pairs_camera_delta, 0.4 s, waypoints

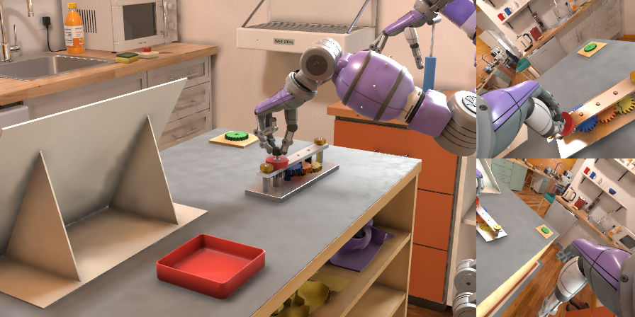R 404 -243 1623, 1 95 31, -94 -10 32, 96, tips 15 -12 123, 21 106 124, 4 106 125, -13 107 122. L 81 -24 1326, 1 95 31, 82 17 -54, 13, tips 15 -32 124, 24 -60 125, 6 -60 125, -10 -43 56. Base. Camera 489, -1 -95 -31

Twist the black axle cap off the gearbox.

R: position x=+0 y=+0 z=+0 | L: position x=+21 y=+13 z=-36 rotation rx=+0.1 ry=+8.0 rz=+2.8 grip=-13 thumb thumb_x=+0 thumb_y=-7 thumb_z=-2 index index_x=-1 index_y=+4 index_z=-1 middle middle_x=+0 middle_y=+4 middle_z=-1 ring ring_x=+0 ring_y=+1 ring_z=+1 | base forward=+0 left=+0 turn_left=+0.0
